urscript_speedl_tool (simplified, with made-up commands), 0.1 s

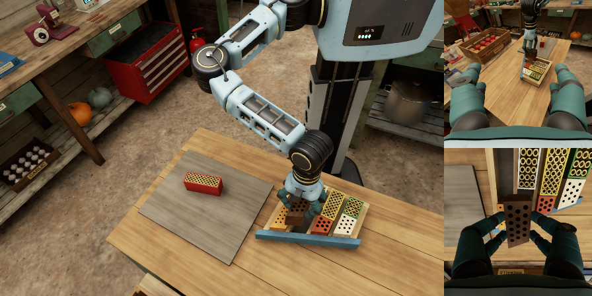R 122 676 357, 0 100 1, 85 1 -52, 35, tips 19 -25 130, 19 26 131, -19 26 131, -19 -25 131. L 494 484 300, -93 36 -5, -1 12 99, 112, tips 19 66 131, 19 -66 131, -19 -66 131, -19 66 131. Base. Camera 824, -10 76 64, 99 13 0

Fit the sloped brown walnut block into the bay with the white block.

right: speedl(in_tool([0.010, 0.032, 0.036, 0.00, 0.00, 0.00]), a=5)
right: rq_move(210)
right: set_thumb([0.000, 0.000, 0.000])
right: set_index([0.000, 0.000, 0.000])
right: set_middle([0.000, 0.000, 0.000])
right: set_ring([0.000, 0.000, 0.000])
left: speedl(in_tool([0.000, 0.000, 0.000, 0.00, 0.00, 0.00]), a=5)
left: rq_move(0)
left: set_thumb([0.000, 0.000, 0.000])
left: set_index([0.000, 0.000, 0.000])
left: set_middle([0.000, 0.000, 0.000])
left: set_ring([0.000, 0.000, 0.000])
set_base([0.000, 0.000, 0.00])
